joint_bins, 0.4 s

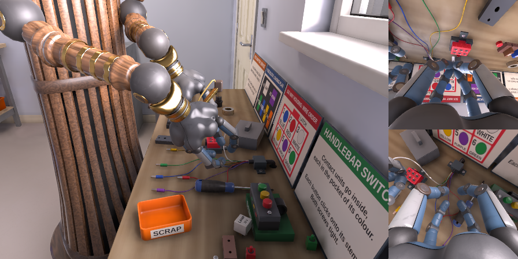R joints -17 13 -9 68 42 -65 60, 582 161 912, 1 65 -76, 69 -55 -47, 36, tips 0 -28 179, 28 0 179, 0 28 179, -28 0 179. L joints 11 -19 -27 105 -40 -82 38, 444 224 931, 24 47 -85, -89 -24 -39, 5, tips 0 13 179, 13 0 179, 0 -12 179, -12 0 179. Torso joints 686. Base. Camera 1070 -254 1275, -75 51 -43, 57 82 -1

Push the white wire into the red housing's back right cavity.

119 145 124 102 136 136 121 47 128 128 128 128 128 128 128 128 128 128 128 128 126 134 127 105 107 136 147 0 128 127 129 128 128 128 129 128 127 128 128 128 128 128 128 128
